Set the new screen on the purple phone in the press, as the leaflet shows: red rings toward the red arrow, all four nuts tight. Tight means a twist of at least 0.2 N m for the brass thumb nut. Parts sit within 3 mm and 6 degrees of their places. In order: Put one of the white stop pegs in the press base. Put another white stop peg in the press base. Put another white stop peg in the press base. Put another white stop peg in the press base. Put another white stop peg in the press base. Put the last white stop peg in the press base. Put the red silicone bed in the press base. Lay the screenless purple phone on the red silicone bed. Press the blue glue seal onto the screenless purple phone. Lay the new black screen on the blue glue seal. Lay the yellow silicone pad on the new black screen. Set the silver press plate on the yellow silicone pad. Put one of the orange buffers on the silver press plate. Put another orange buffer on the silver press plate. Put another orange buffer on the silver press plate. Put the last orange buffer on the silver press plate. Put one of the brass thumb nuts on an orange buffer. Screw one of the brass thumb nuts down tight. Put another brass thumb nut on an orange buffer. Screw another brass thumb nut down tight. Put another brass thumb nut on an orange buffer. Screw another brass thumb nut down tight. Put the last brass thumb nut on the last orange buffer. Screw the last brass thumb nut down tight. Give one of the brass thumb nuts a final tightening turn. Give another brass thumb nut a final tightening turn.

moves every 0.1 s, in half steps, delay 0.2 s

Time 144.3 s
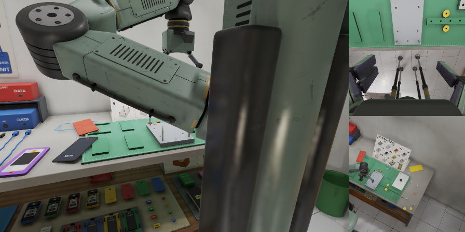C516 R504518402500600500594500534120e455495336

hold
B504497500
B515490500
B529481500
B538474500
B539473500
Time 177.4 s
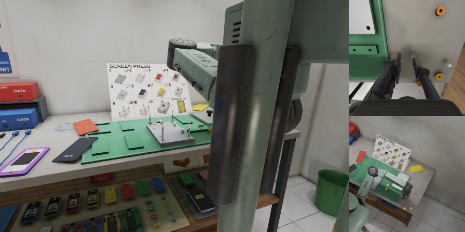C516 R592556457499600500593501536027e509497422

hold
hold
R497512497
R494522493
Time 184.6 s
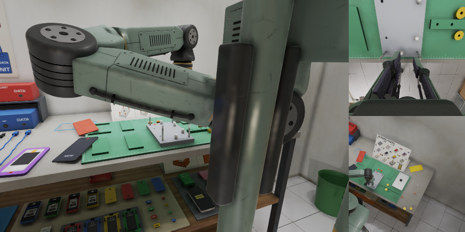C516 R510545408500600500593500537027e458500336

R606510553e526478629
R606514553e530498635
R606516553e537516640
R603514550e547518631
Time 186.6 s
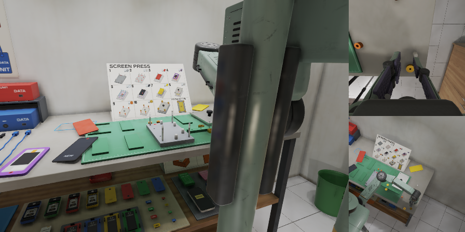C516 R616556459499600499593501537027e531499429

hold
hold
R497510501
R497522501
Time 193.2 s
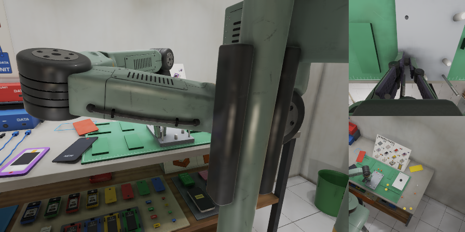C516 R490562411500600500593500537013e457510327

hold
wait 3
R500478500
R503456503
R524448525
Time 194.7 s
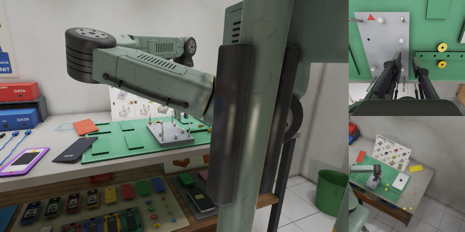C516 R511551432500600500593500537024e459498359

R579498581
R581498584
R581498584
R579498581
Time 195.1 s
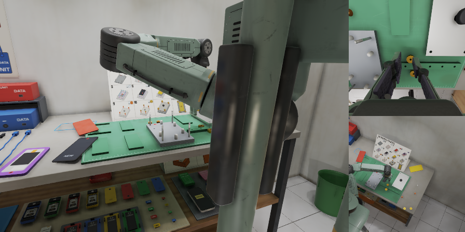C516 R528551449500600499593501537024e468495382

R581498582
R581500584
R581504584
R579508583
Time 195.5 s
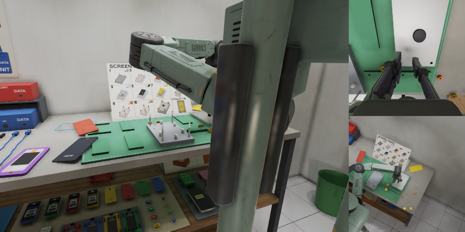C516 R545550466500600499593501537024e482495402

R581512584
R579518583
R579520583
R578520581
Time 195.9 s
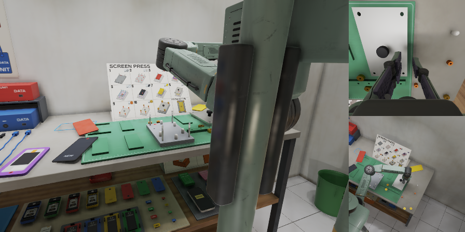C516 R562551484500600499593500537024e501497418

R573520577
R559516562
R540512544
R516506524
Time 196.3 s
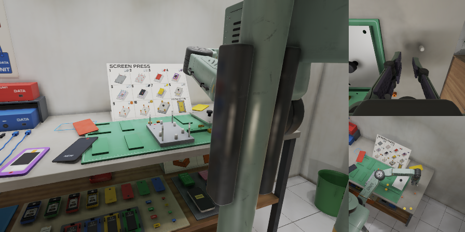C516 R579555500500600499593500537024e525503429

hold
hold
R500500500
R500502500
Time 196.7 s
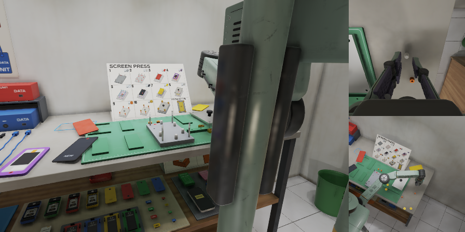C516 R584556506500600500593500537024e535505431

R500512500
R499524502
R499530502
R500530500
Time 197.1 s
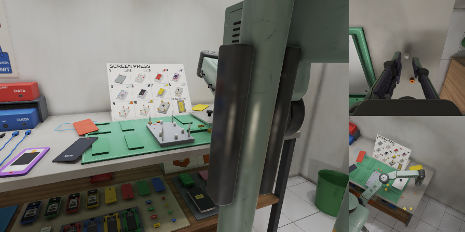C516 R584557506500600500593500537024e534505431

R498528499
R498522499
R500514500
hold
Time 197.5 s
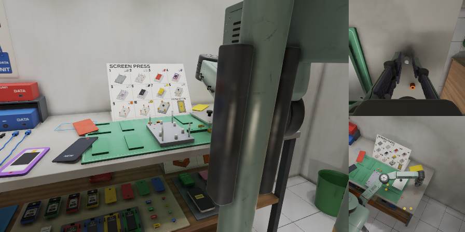C516 R584563506500600500593500537024e533508432

hold
R500500500500500500482
hold
hold
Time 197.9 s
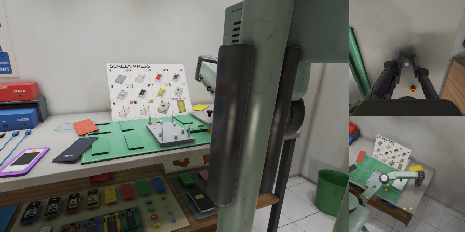C516 R584565506500600500593500537024e533509432

hold
hold
hold
hold
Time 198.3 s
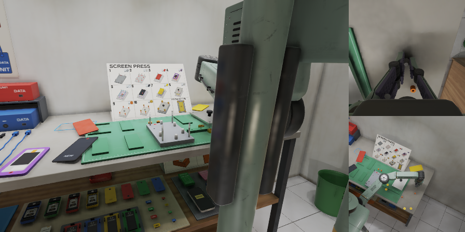C516 R584565506500600500593500537010e533509432

hold
R491482494
R480464485
R455458467
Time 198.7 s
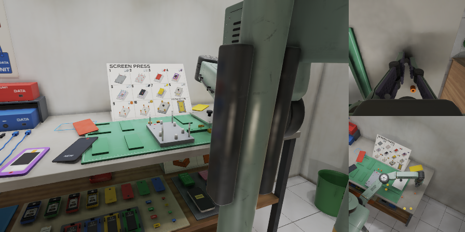C516 R584565506500600500593500537009e533509432

R432464449
R417468439
R415466438e402466454
R416466436e409466448
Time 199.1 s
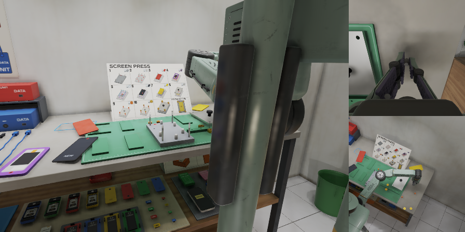C516 R576558500500600501593500537009e520503428

R416466436
R414470435
R414474435
R412480435
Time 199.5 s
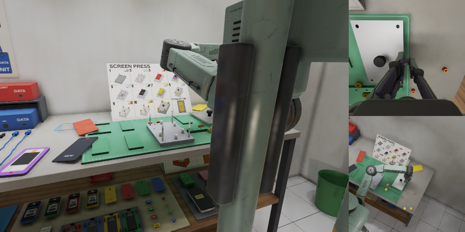C516 R558551487500600501593500537009e500497417

R410484434
R410486434
R410488434
R410488434
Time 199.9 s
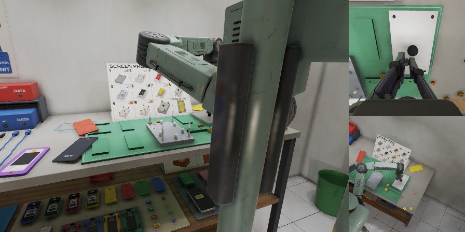C516 R540546473500600501593500537009e483494402

R412488435
R412488435
R410488434e458500410
R412492435e464502408
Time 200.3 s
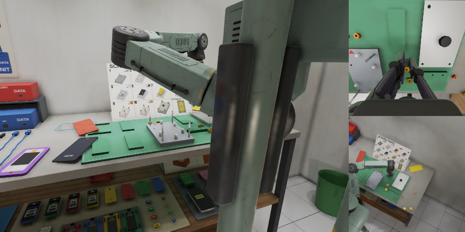C516 R521544459500600501593500537009e470493385

R413500433e467510409
R414514435e470520413
R415526438e474526414
R417532439e480528416
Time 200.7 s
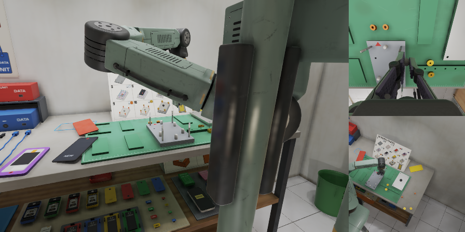C516 R503542445500600501593500537009e462495365

R424536443
R447538461
R474536479
R493524495
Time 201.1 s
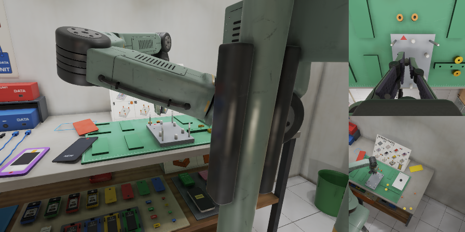C516 R486548433500600501593500537009e457501348

R500508500
hold
hold
R500516500
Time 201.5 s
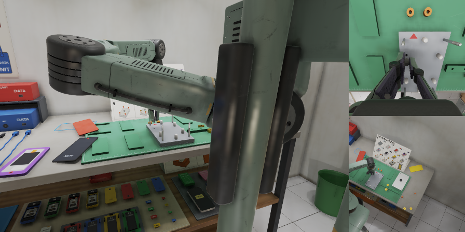C516 R482553430500600500593500537009e456504344

R498532499
R498536499
R500526500
R500518500
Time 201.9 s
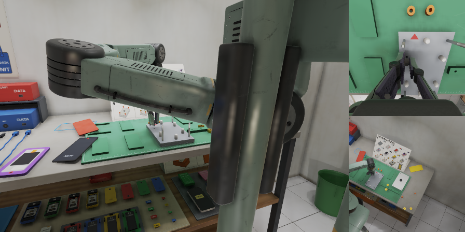C516 R482558430500600500593500537009e456505344

R500516500
R500510500
hold
hold
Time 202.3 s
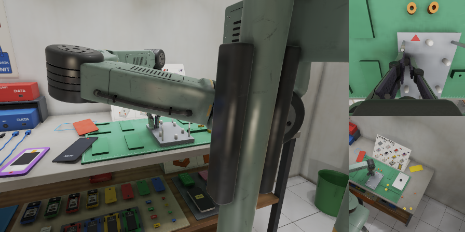C516 R482562430500600500593500537009e456508344

R500500500500500500515
hold
hold
hold
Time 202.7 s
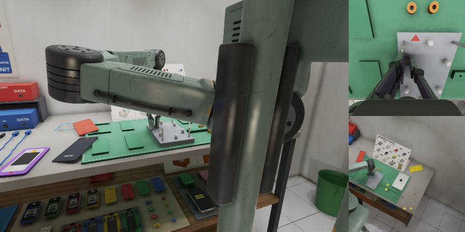C516 R482562430500600500593500537013e455508344

hold
hold
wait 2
R500480500
R500456500
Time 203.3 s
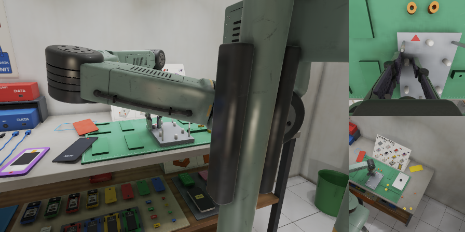C516 R482562430500600500593500537025e455508344

R500430500
R499416502
R500426500
R500448500
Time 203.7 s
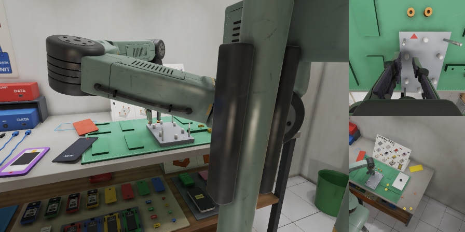C516 R482551430500600500593500537024e456504344

R500474500
hold
hold
hold
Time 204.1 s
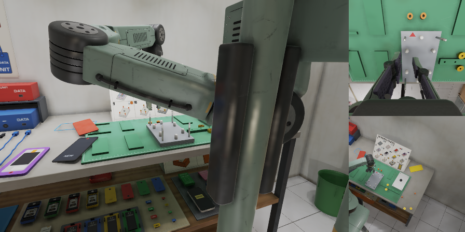C516 R482541430500600500593500537025e458498345

hold
B500501500
B500505500
B499512500
B499521500
B500528500
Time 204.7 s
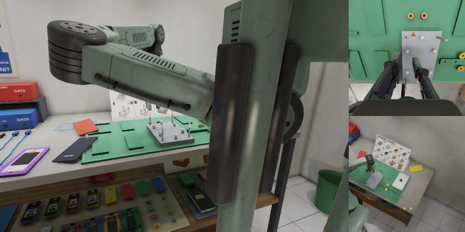C516 R481542430500600500593500537025e457498345

B500534500
B500538500
B499539500
B500537500
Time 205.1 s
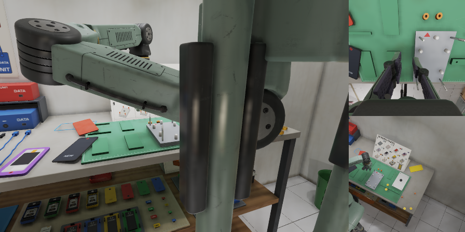C516 R469542426500600500593500537025e447498341

B500533499
B500527499
B499520500
B500511501
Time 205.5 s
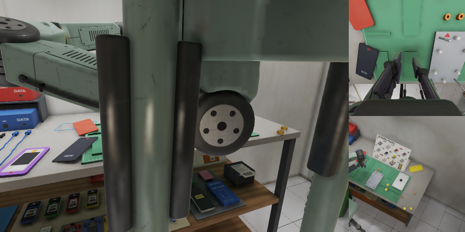C516 R455542420500600500593500537025e433498335

hold
hold
hold
hold
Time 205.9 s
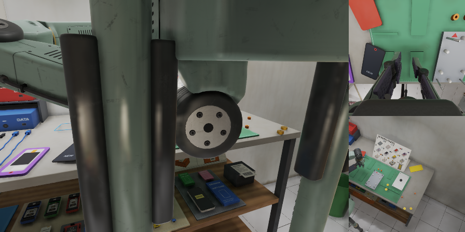C516 R451542419500600500593500537025e427498333

hold
hold
R489502506500478500540
R476504512500452500540
R462508519500426500540
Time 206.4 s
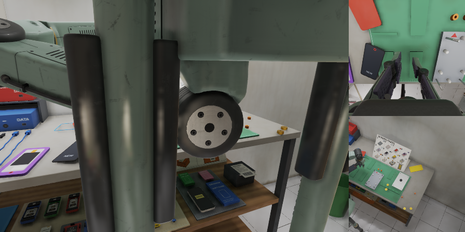C516 R452542419500600500593500537025e427498333

R454510524500406500540
R448510529500398500540
R446510528500394500540
R446510528502394501534
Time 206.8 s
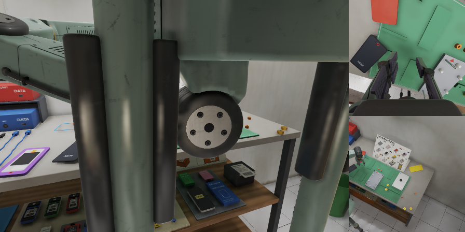C516 R445543423500600500565500576046e428496335

R448508527501396503500
R448508529501396503500e501502524
R446510528499396502500e499510530
R446512528500396500500
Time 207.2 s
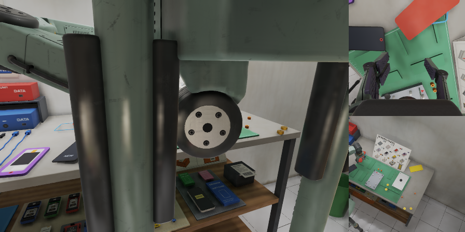C516 R434545428500600500495500600081e430492339

R446512528502394501500
R450510527501396503500
R450510527499396502500
R448510529499396502500
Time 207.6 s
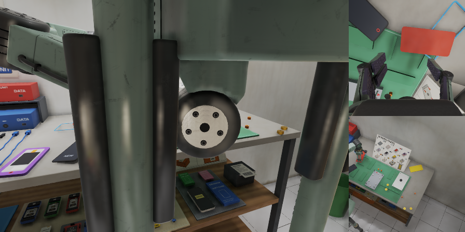C516 R422547434501600500427501568088e430493345

R448510527501396503500
R448508527501398503500
R450508527502400501500
R461508523502420501500
